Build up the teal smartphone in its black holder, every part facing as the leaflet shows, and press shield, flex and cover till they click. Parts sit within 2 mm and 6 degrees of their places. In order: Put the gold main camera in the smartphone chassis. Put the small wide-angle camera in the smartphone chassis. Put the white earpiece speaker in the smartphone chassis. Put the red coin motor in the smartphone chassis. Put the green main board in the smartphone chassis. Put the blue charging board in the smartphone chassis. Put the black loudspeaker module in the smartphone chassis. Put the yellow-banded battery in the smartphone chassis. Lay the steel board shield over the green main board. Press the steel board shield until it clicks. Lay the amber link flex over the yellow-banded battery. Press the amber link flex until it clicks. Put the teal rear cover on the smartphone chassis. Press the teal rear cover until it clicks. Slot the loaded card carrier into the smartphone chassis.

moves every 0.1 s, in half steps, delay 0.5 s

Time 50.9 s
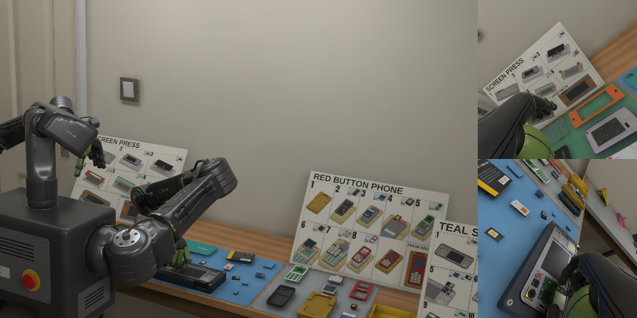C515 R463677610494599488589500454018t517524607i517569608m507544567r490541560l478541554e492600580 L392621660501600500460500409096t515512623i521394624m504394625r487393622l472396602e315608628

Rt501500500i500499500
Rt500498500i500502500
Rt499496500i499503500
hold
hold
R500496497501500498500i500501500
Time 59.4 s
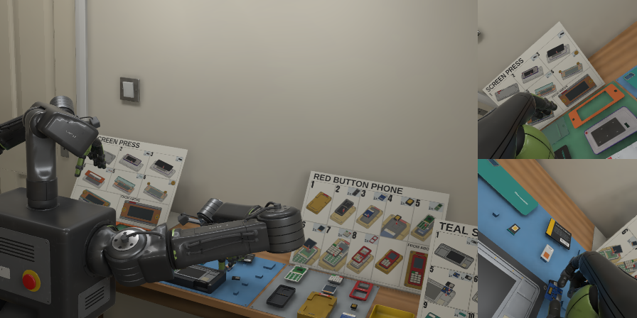C515 R503674606511599492542502591010t518529606i518564607m506544567r491541560l479540554e530609524 L392621660501600500460500409096t515512623i521394624m504394625r487393622l472396602e315608628

hold
hold
hold
R500502497500498503500
R500506497501498506500
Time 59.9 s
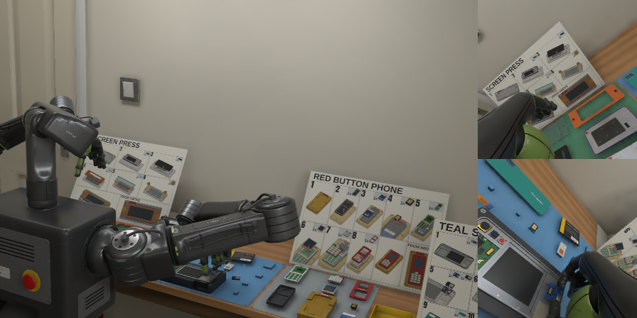C515 R494675602514598489545503589010t518529606i518564607m506544567r491541560l479540554e528606532 L392621660501600500460500409096t515512623i521394624m504394625r487393622l472396602e315608628

R500506497
R501504498502500504500
R501504498
R500504497
R500502500502500501500
hold
R500498500503500500500
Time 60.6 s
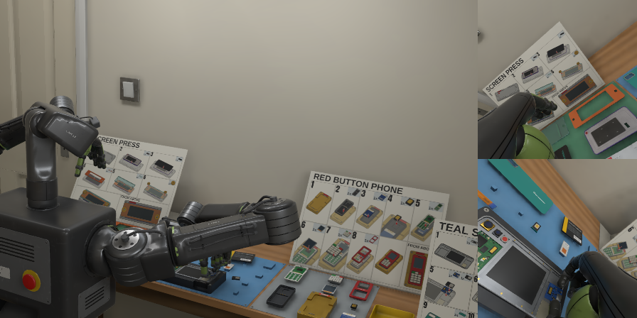C515 R493676602512599490544504590010t518529606i518564607m506544567r491541560l479540554e529607531 L392621660501600500460500409096t515512623i521394624m504394625r487393622l472396602e315608628

R498498499507498497500
R497498500
R497498500
R497498500
hold
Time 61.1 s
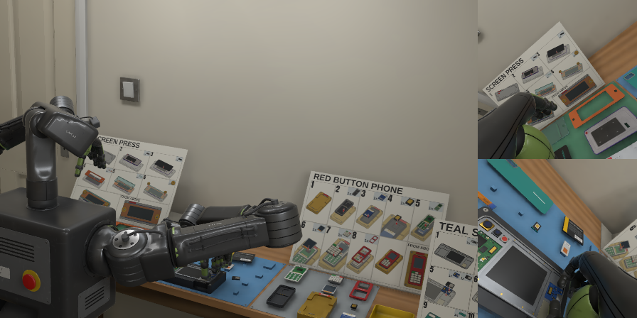C515 R493677602510599491544504590010t518529606i518564607m506544567r491541560l479540554e529608530 L392621660501600500460500409096t515512623i521394624m504394625r487393622l472396602e315608628

hold
Rm500500499l500500499
Rt500501500i500499500m500500499l500500499
Rt500499500i500501500m500500501l500500501
Rt500497500i500503500m500500501l500500501
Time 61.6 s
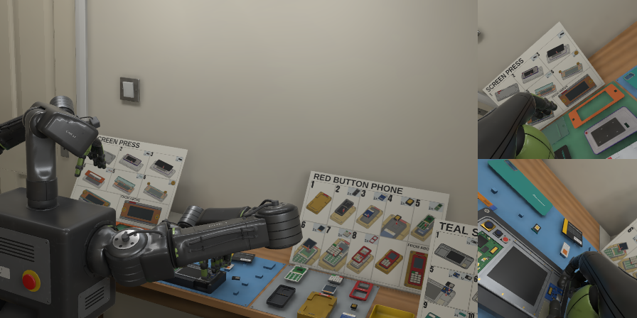C515 R493678602511599494543501590010t517529607i518564607m506544567r491541560l479540554e529609530 L392621660501600500460500409096t515512623i521394624m504394625r487393622l472396602e315608628

hold
Rm500500502r500500502l500500502
Rm500500504l501499503
R500492497m500500505
R500484497i500501500m500500504r499500502l500499502
R500478497504500505500l500500502
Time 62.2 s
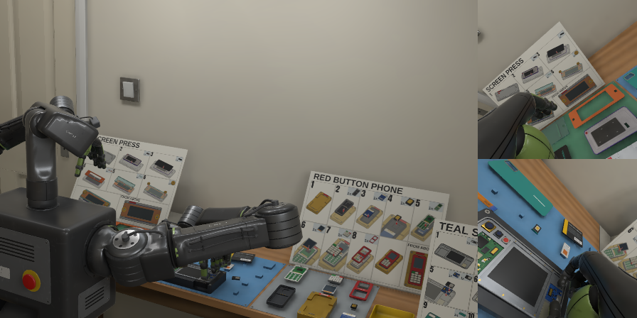C515 R493677603511599494543501590012t517528607i518565607m506544567r491541559l479540554e529609530 L392621660501600500460500409096t515512623i521394624m504394625r487393622l472396602e315608628

R502474497506500512500r500500502l500500502
R502470497507502515500m500500501r500500502e506496460
R502470497507502515500r500500502
R501480498506500509500
Rr500499501
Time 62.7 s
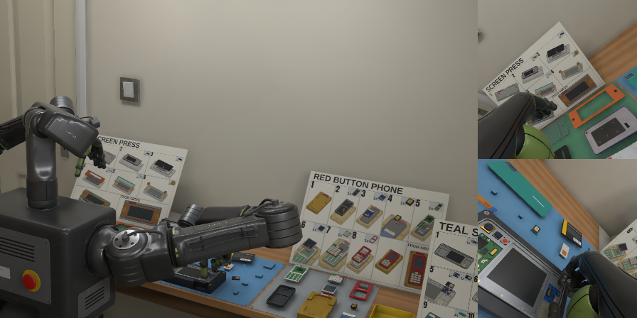C515 R493676603511599494543501590014t517526607i518567607m506543573r490541562l479539557e529608530 L392621660501600500460500409096t515512623i521394624m504394625r487393622l472396602e315608628

Rr500499501
hold
hold
hold
hold
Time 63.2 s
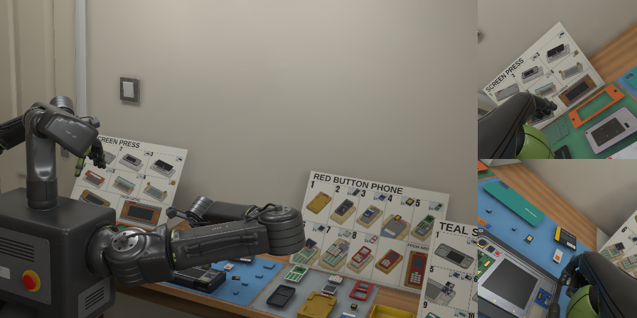C515 R493670602500600500543500590015t517526607i518568608m506543574r490541565l479539559e530609521 L392621660501600500460500409096t515512623i521394624m504394625r487393622l472396602e315608628

R500498497
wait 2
R511500505500494500500t500504499i500496500
R524502515500488500500t500503499i500498499m500500499r500500499
R535510520500484500500t500503500i500497500m500500501r500500501
R540516523500478500500t500501500i500499500m500500499r500500499
R541520525502476501500i500499501m500500501r500500501
R541522525502476501500i500498499m500500499r500500499
R536522521501480498500t500499500i500500501m500500501r500500501
R530520517501482498500t501500500i500500501
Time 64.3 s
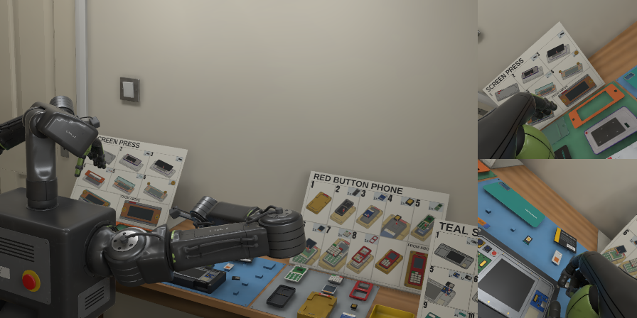C515 R495670603500600500541500591012t517528606i518566608m506543574r490540566l479539559e531610519 L392621660501600500460500409096t515512623i521394624m504394625r487393622l472396602e315608628

R522518513503486500500i500501500
R516514509503490500500t500501500i500500499
R508508503
hold
R498496499500500500500
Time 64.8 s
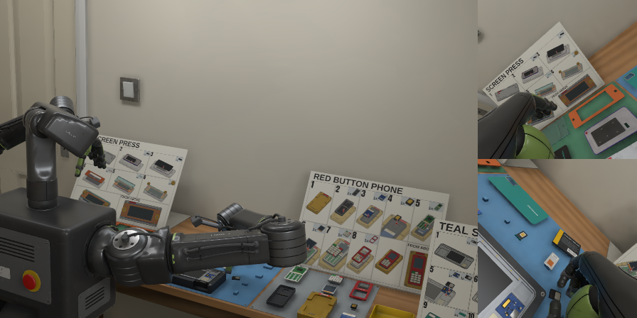C515 R507676611500600500519501598009t517529606i518564607m506543574r490540566l479539559e531614517 L392621660501600500460500409096t515512623i521394624m504394625r487393622l472396602e315608628

hold
hold
hold
hold
hold
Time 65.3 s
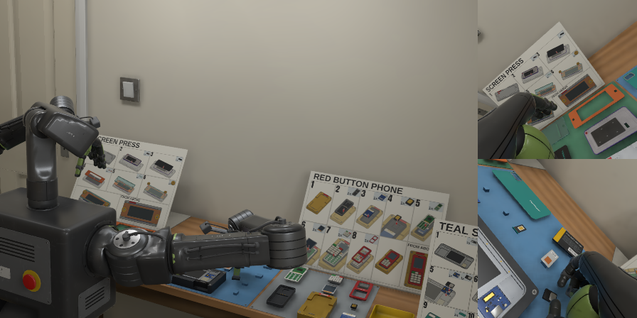C515 R511680613500600500511500599009t517530606i518564607m506543575r490540566l479539559e532615518 L392621660501600500460500409096t515512623i521394624m504394625r487393622l472396602e315608628

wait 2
R496506499
R496516499
R498518499
R500512497
R498504499
R498500499
hold
